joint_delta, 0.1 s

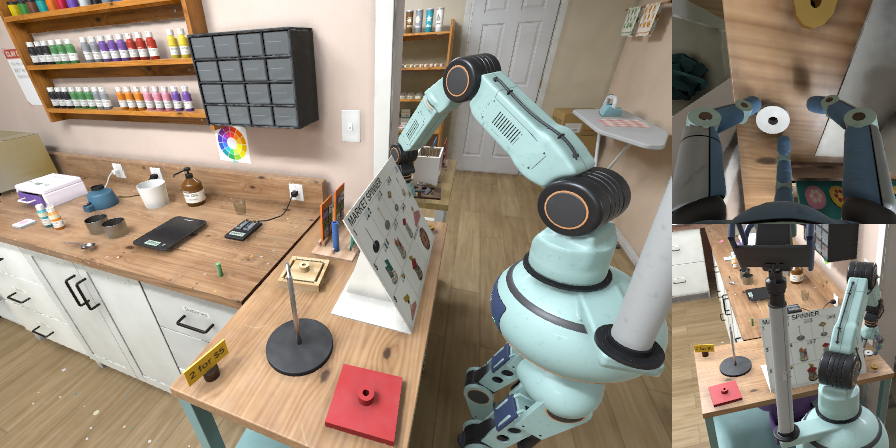R joints 40 46 92 6 42 -110, 405 -338 22, -4 6 -100, 40 92 3, 60, tips 0 -38 147, 33 19 147, -33 19 147. Torso joints 315. Base. Camera 239 721 603, 33 -81 -49, -93 -35 -5

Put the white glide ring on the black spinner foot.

R500505500501495500501t500500500i500500500m500500499
